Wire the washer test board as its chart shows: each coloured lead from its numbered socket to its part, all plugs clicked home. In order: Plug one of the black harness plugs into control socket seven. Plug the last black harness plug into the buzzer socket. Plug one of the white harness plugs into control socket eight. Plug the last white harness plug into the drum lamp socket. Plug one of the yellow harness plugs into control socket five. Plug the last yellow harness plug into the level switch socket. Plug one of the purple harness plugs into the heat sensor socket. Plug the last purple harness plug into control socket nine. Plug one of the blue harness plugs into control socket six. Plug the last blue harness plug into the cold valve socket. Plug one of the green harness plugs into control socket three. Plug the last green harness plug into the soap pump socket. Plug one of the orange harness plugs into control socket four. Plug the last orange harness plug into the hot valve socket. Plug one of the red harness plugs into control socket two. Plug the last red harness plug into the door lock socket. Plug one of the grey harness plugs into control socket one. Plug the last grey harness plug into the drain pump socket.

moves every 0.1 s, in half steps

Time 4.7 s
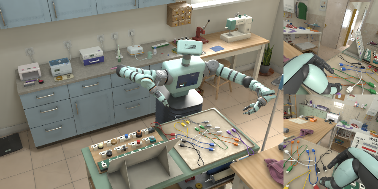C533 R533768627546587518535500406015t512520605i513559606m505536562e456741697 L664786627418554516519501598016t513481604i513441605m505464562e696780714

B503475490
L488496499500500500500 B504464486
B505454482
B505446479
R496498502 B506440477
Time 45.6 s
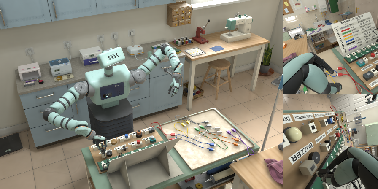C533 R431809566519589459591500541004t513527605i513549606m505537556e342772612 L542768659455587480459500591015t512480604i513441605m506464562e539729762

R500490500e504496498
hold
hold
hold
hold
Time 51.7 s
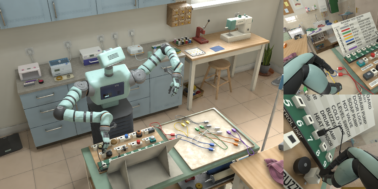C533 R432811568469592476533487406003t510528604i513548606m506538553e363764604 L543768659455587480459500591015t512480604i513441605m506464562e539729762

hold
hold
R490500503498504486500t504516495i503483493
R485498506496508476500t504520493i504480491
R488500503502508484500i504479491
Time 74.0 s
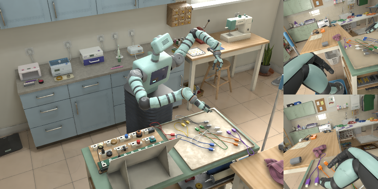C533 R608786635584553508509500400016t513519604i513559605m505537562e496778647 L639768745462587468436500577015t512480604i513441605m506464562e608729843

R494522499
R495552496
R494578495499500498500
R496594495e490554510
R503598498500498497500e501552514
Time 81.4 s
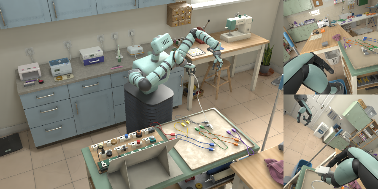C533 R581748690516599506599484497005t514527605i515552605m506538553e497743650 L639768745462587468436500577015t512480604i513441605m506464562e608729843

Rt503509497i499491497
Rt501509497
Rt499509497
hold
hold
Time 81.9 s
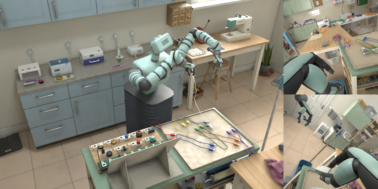C533 R581748690516599507599485497006t516527604i513552605m506538553e497743650 L639768745462587468436500577015t512480604i513441605m506464562e608729843

hold
hold
B500496498
B501486493
Rt498510497 B502474486
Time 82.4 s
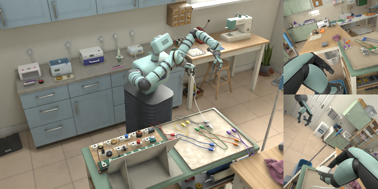C533 R580748689515599506599485496006t516527604i513552605m506538553e494743648 L638769743461586468437500578015t512480604i513441605m506464562e607729840

B502463480
B502453476
B502445472
B503440469
B503437467
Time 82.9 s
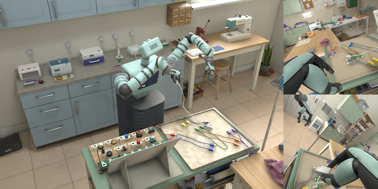C533 R549748663516599505598485486006t514527604i513553605m506538553e461743633 L613768712459587473445500583015t512480604i513441605m506464562e593729813

B502436467
B502437467
B503442469
B503448473
B502456477
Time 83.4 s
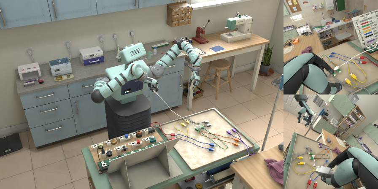C533 R510748637517598503596484475006t513527604i513553605m506538553e420743618 L579768678456587478455500589015t512480604i513441605m506464562e572729781

B501465482
B501477488
B501489494
Rt500509498
hold
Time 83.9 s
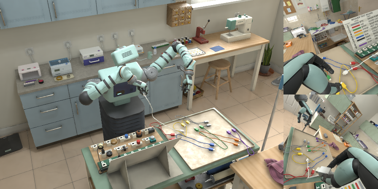C533 R497748630517598502594484471006t513527604i513553605m506538553e406743614 L567768668455587480459500591015t512480604i513441605m506464562e564729771

hold
hold
hold
hold
hold
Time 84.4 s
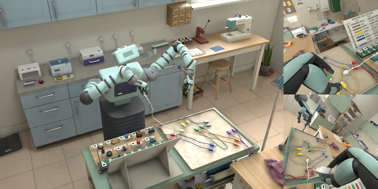C533 R497748630517599502594484471006t513527605i513553605m506538553e406743614 L567768668455587480459500591015t512480604i513441605m506464562e564729771

hold
hold
hold
hold
hold
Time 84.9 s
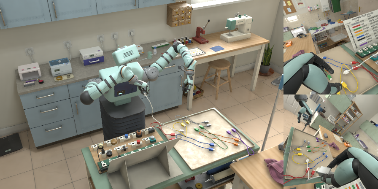C533 R498748631517599502595485471006t513527605i513553605m506538553e406743614 L568768668455587480459500591015t512480604i513441605m506464562e564729771

hold
hold
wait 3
R484508482496494499500
R469522458492488501500
R457536438489484501500
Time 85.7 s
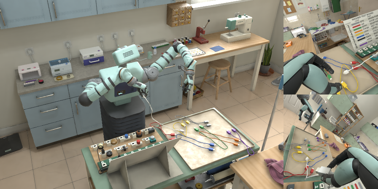C533 R496750628517599501595484475006t513527605i513553605m506538553e402747613 L568768669455587480459500591015t512480604i513441605m506464562e564729771

R447544425487480500500t499509497i502490497
R440548415486480499500t499511496i502488496
R438550411486480499500t500513496i502486495
R438552411487480500500t502515495i503484494
R439552409487480500500t503517494i503482493
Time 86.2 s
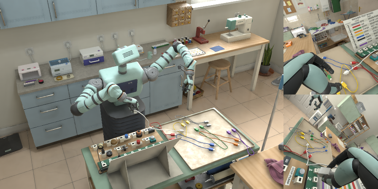C533 R480765602518598491598481497005t511527604i513552605m506538553e387764613 L568768668455587480459500591015t512480604i513441605m506464562e564729771

R439552409486482499500t503519493i503481492e471562508
R439552409486482499500t503520493i503480492
R438552411487480497500
R438552411487482497500
R439552409485482496500
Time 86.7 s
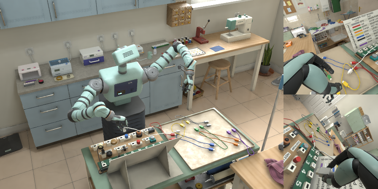C533 R463780576523596484596479517005t511527604i513552605m506538553e380778615 L568768668455587480459500591015t512480604i513441605m506464562e564729771

R439552409485482496500
R439552409487482497500
R441554413487482497500
R453566430487484497500
R467574449490488497500t504520493
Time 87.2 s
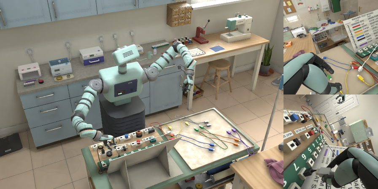C533 R448795554531593479591478535005t511528604i513552605m506538553e386783614 L568768668455587480459500591015t512480604i513441605m506464562e564729771

R481568472
R493552492496498502500
R498526499t505517494i503483493
Rt504511497i502489497
Rt503509497i501490497
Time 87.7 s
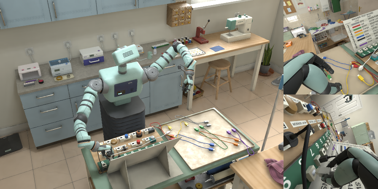C533 R445809548532592476589479540005t512527604i514552605m506538553e390787614 L568768668455587480459500591015t512480604i513441605m506464562e564729772

hold
hold
hold
hold
hold
hold
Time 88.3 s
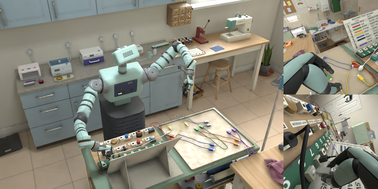C533 R445809548532592476589479540006t513527604i513553606m506538553e390787614 L568768668455587480459500591015t512480604i513441605m506464562e564729771

R498500503504504495500t502508498i501491497
R498506503506508489500t502507498
R498508503503506492500i501492498
R498506503m500500501
R497500500t500507498i500493498
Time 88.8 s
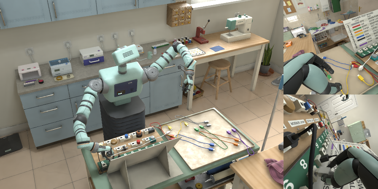C533 R445811548535591478590474536006t513527604i513553606m506538553e388789615 L568768668455587480459500591015t512480604i513441605m506464562e564729771

R496498499t500506499
R496496499499500502500m500499501
R497496500496500505500i501493498
R503498502495500513500
R508498503491498521500m500500501
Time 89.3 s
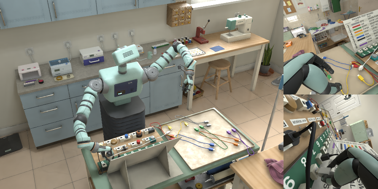C533 R445811548531592475591479536006t512527605i513553606m506537554e389788615 L568768668455587480459500591015t512480604i513441605m506464562e564729771

R509496502492498517500
R506498502494498508500
R502500504492500501500
R497500508487500495500
R494502511482500491500t502507498i501493498
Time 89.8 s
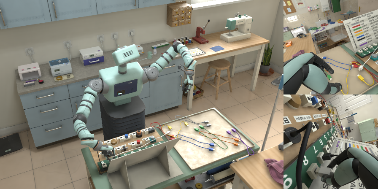C533 R446811548525591467592489538006t512527605i513553605m506537555e387790616 L568768668455587480459500591015t512480604i513441605m506464562e564729771

R493504512480500490500t502508498i501492498
R493504512482500491500t502510497i502490497m500500499
R494504511483500492500i502489497m500501498
R497504508t502511496i502488496
R498502503497500498500t503512496i502486495
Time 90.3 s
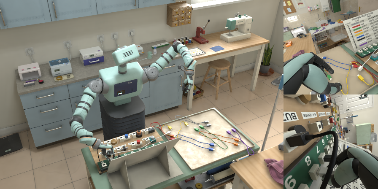C533 R445812550531583454591489540005t511528604i513553605m506538553e379797620 L568768669455587480459500591015t512480604i513441605m506464562e564729771

Ri502486496
Ri502487496
hold
R499502502501500498500t504515495i503483494
R498504499506500492500t505525489i505474488m500500501
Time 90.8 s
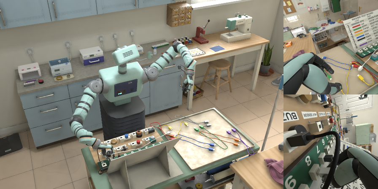C533 R445812550531583453591488540005t511528604i513553606m506538553e379797621 L568768668455587480459500591015t512480604i513441605m506464562e564729771

R497508498511502486500t506532484i506468482
R497508498510502490500i506468482m500499500
R497508498m500500499
R497510500t508531484
hold
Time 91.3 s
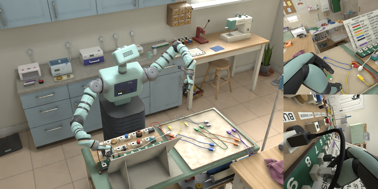C533 R445813550537583458590480538003t510529603i513552605m506538553e380798621 L568768669455587480459500591015t512480604i513441605m506464562e564729771

R497512500
R500514500
R500514500
R500514497
R499516494
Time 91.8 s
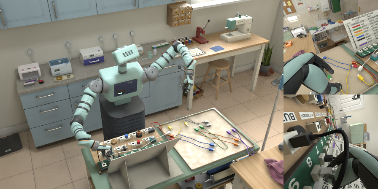C533 R445813550537583458590479538003t509530603i513553605m506538553e380799621 L568768669455587479459500591015t512480604i513441605m506464562e564729771

R497516495t510530485
R495518496
R494518498
R496518499t507530485
R497518500
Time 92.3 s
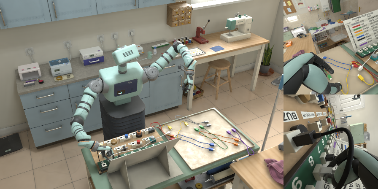C533 R444814550537583458590479538003t510530603i513553606m506538553e380799621 L568768669455587479459500591015t512480604i513441605m506464562e564729771

hold
R500512497
hold
hold
hold
R499502502t507524490i505472487
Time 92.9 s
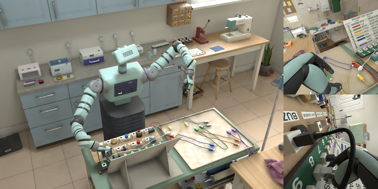C533 R444815550537583458590479538003t509530603i513553606m506538553e380799621 L568768669455587479459500591015t512480604i513441605m506464562e564729771

R499494504t507518493i504478491
R498490503t506514496i503482494
R498490503t505512496i503485495
Rt504510497i502488496
Rt503509498i501489497
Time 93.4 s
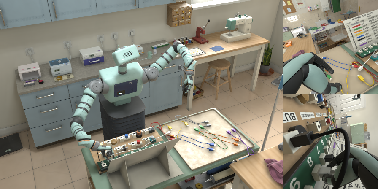C533 R445814550536583458590480538005t511528604i514553606m506538553e380799621 L568768668455587480459500591015t512480604i513441605m506464562e564729772

Rt502508498i500491497
Rt502508498
R498494503t501506498i500494498
Rt501502500i501498500
Rt500499500i501500500
Rt500499500i500501500
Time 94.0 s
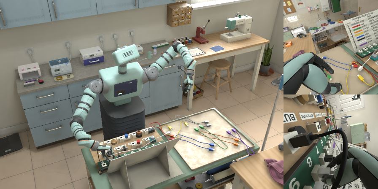C533 R444813550536583458590480538008t511526605i513555606m506538553e379798621 L568768668455587480459500591015t512480604i513441605m506464562e564729772

Rt500498500i500501500
Rt500498500i500502500
Rt500494500i500505500m500500501
Rt501494500m500499505
Ri500502500m500498506
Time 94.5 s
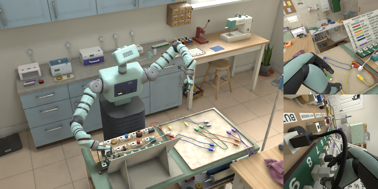C533 R444813550536583458590480538015t511521605i513559606m506537554e379798621 L568768668455587480459500591015t512480604i513441605m506464562e564729771

Rt502498500i500500499m500499506
Rm500500505
Rt501500500
hold
hold
R499494504
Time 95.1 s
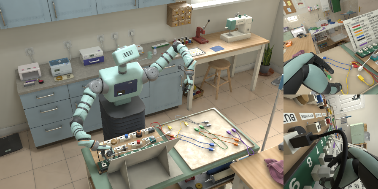C533 R444813550536583458590480538016t513519605i513559605m506537562e379798621 L568768668455587480459500591015t512480604i513441605m506464562e564729771

R492474514
R489452524503504502500
R500430538511512506500
R515416549521522509500
R536420548529530512500
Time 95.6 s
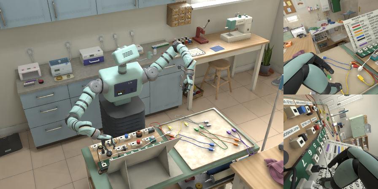C533 R445797559526589463595482524016t513519605i513559605m506537562e373792621 L567768668455587480459500591015t512480604i513441605m506464562e564729771

R554434545536534513500
R565450543537534511500
R572462544538534510500
R573472547541534506500
R574478548540534504500
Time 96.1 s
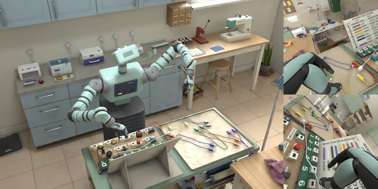C533 R464787572509599493599490486016t513519605i513559605m506537562e381777615 L568768668455587480459500591015t512480604i513441605m506464562e564729771

R574484548539534502500
R575490551538534500500
R575494551538532497500
R576496549538530494500
R576500552539530492500
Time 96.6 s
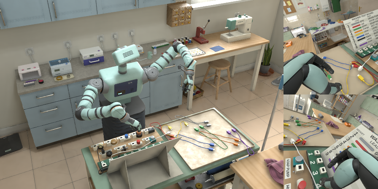C533 R486786586513596526589500455016t513519605i513559605m506537562e394771611 L568768668455587480459500591015t512480604i513441605m506464562e564729771

R576504552539530490500
R575510551537530485500
R573518552536530483500
R571528553533528480500
R569540551532526479500
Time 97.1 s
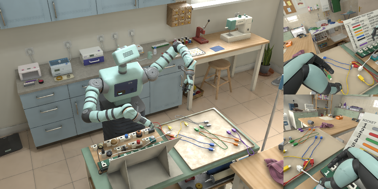C533 R506790600533581548576508435016t513519605i513559605m506537562e404776611 L568768668455587480459500591015t512480604i513441605m506464562e564729771

R566558549530526478500
R563576546526524477500
R554582545520518478500
R545578540514514483500
R534564531507510491500
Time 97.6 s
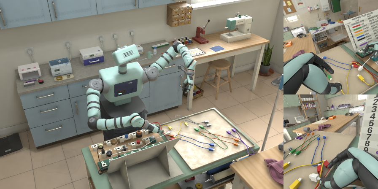C533 R524811613557560556564511424016t513519605i513559605m506537562e411795616 L568768668455587480459500591015t512480604i513441605m506464562e564729771

R521548522502504494500
R510526513501502496500
hold
R496498502
hold
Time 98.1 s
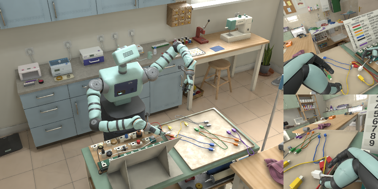C533 R527816615559558556563511423016t513519605i513559605m506537562e413801618 L568768668455587480459500591015t512480604i513441605m506464562e564729771

R499498502499500502500t500502500i499499500
R508506503499504507500t500503500i500499500
R515514507500508510500t501508498i501494499m500500499
R518516509500508513500t500501500i500500501m499500501
R518516509500508513500t500504499i500497499m499500500
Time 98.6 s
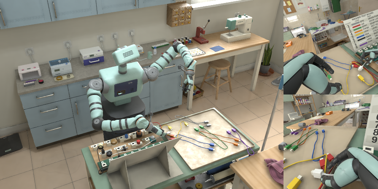C533 R530820617556563553558516420010t513524604i513557605m505536562e417800619 L568768668455587480459500591015t512480604i513441605m506464562e564729771

R517516511498506509500t499497501i499501501m500500501
R513514515
R509510515500500500500i500501500
R505508509
hold
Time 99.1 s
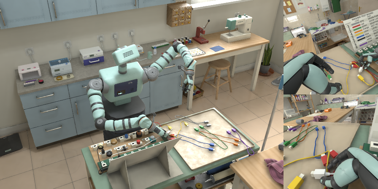C533 R534823619556565552556517419012t512522605i513556605m505536562e422801620 L568768668455587480459500591015t512480604i513441605m506464562e564729771

hold
Rt500504500i499500501
Rt500506500i499498501
Rt500506500i499497501
Rt500506500i500495500
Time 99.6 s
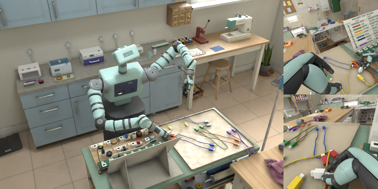C533 R534824619556565552556517419005t513527605i513553606m505536562e422801620 L568768668455587480459500591015t512480604i513441605m506464562e564729771

Rt500505500i500494500
Rt500500499i501494500
Rt500499500i501494500
Rt500498500i501494499
Ri501493499
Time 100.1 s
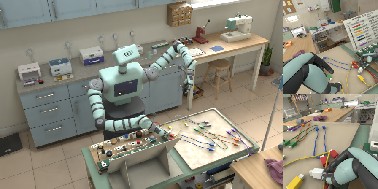C533 R534824619556565552556517419000t512528605i514545606m505536562e422801620 L568768668455587480459500591015t512480604i513441605m506464562e564729771

Ri500496499
Rt501506498i501496498m500500499
Rt501512497i501492497m500500497
R499496502
R499492502m500500497
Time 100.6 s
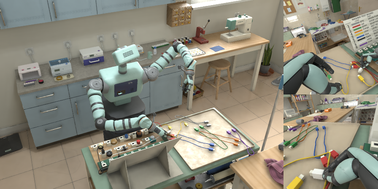C533 R534823619556565552556517419000t513532604i514540604m506537560e422801620 L568768668455587480459500591015t512480604i513441605m506464562e564729771

R499488502t501505499i501496499m500500497
R499478502t500503499i500498499
R497468500t501504499i501496499m500500497
R496466502t501506499
R496468502t501509498i501495498m500501498
